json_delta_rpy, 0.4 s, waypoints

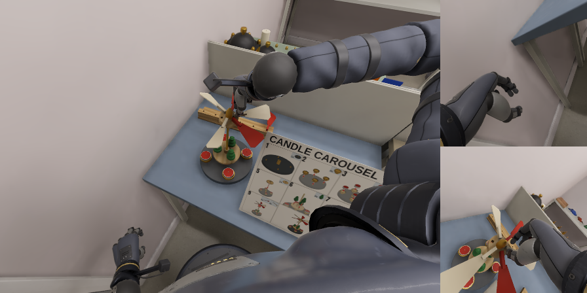R 462 -214 1043, 8 5 -100, 96 -26 7, 5, tips 16 32 124, 16 60 124, 6 43 73, -10 40 65, -21 39 59. L 310 200 686, 26 2 -97, -96 -8 -26, 30, tips 15 -24 124, 23 -69 125, 7 -69 125, -10 -40 66, -21 -39 60. Base. Head -21 55. Camera 118 -26 1419, 53 -21 -82, -36 -93 0

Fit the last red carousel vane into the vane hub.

{"right": {"position": {"x": 8.0, "y": -26.5, "z": 22.1}, "rotation": {"roll": -1.1, "pitch": 0.3, "yaw": -8.9}, "grip": 0.07, "thumb": {"thumb_x": -0.8, "thumb_y": -1.7, "thumb_z": 0.2}, "index": {"index_x": -0.3, "index_y": 2.1, "index_z": 0.9}, "middle": {"middle_x": 0.0, "middle_y": 0.0, "middle_z": 0.6}, "ring": {"ring_x": 0.0, "ring_y": 0.3, "ring_z": 0.9}, "little": {"little_x": -0.1, "little_y": 0.1, "little_z": 0.4}}, "left": {"position": {"x": -0.6, "y": 0.1, "z": 0.4}, "thumb": {"thumb_x": 0.0, "thumb_y": -0.2, "thumb_z": -0.3}, "index": {"index_x": -0.1, "index_y": -0.1, "index_z": -0.1}, "ring": {"ring_x": -0.1, "ring_y": 0.0, "ring_z": 0.0}, "little": {"little_x": 0.3, "little_y": -0.1, "little_z": 0.1}}, "head": {"pan": 0.2, "tilt": 0.0}}
